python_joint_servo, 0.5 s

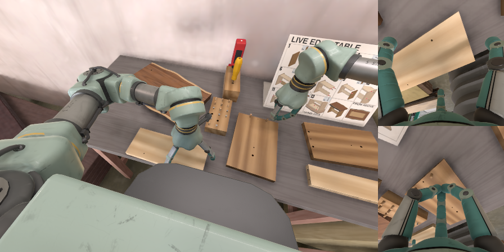R joints 97 35 -108 89 -111 91 10, 547 -208 945, 0 0 -100, -97 -26 0, 0, tips 0 -7 146, 7 4 147, -6 4 147. L joints 71 28 -82 135 -147 126 -32, 325 90 922, 0 0 -100, -4 -100 0, 142, tips 0 91 142, 78 -45 142, -78 -45 142. Torso joints 393. Base. Head 16 55. Camera 96 19 1417, 55 15 -82, 27 -96 0
right.servo_j([1.693, 0.617, -1.881, 1.560, -1.938, 1.586, 0.183])
right.gripper.move(0.000)
right.move_thumb(0.000, -0.007, 0.146)
right.move_index(0.007, 0.004, 0.147)
right.move_middle(-0.006, 0.004, 0.147)
left.servo_j([1.243, 0.493, -1.428, 2.358, -2.570, 2.198, -0.564])
left.gripper.move(0.142)
left.move_thumb(0.000, 0.091, 0.142)
left.move_index(0.078, -0.045, 0.142)
left.move_middle(-0.078, -0.045, 0.142)
torso.move(0.393)
base.move(0.000, 0.000, 0.000)
head.move(0.272, 0.959)

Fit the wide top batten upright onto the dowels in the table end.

right.move_thumb(0.000, -0.003, 0.145)
right.move_index(0.002, 0.001, 0.144)
right.move_middle(-0.002, 0.001, 0.144)
left.servo_j([1.183, 0.500, -1.487, 2.324, -2.637, 2.136, -0.563])
left.move_index(0.078, -0.046, 0.142)
left.move_middle(-0.078, -0.046, 0.142)
